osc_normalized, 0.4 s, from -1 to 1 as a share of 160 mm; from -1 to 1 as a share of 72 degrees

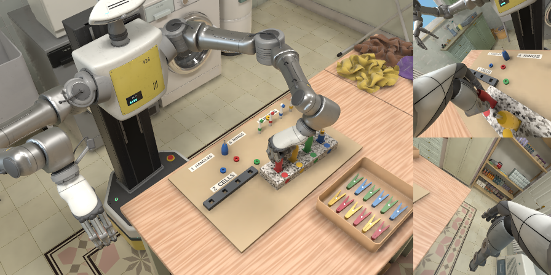R 553 -454 249, 0 0 -100, 98 -17 0, 104, tips 9 -10 133, 25 112 135, 7 113 135, -11 113 131. L 696 119 107, 0 0 -100, 57 82 0, 13, tips 15 -30 134, 16 -71 136, 7 -49 67, -11 -47 60. Base. Camera 1128 -572 1076, -51 45 -73, 70 71 -6

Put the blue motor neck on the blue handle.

[0.000, 0.000, 0.000, 0.000, 0.000, 0.000, -1.00, 0.000, 0.000, 0.000, 0.000, 0.000, 0.000, 0.000, 0.000, 0.000, 0.000, 0.000, 0.000, 0.000, 0.000, 0.000, 0.000, 0.000, 0.000, 0.67, -0.001, 0.011, 0.001, -0.001, -0.024, 0.001, 0.000, 0.000, 0.000, 0.000, 0.000, 0.000, 0.000, 0.000, 0.000]
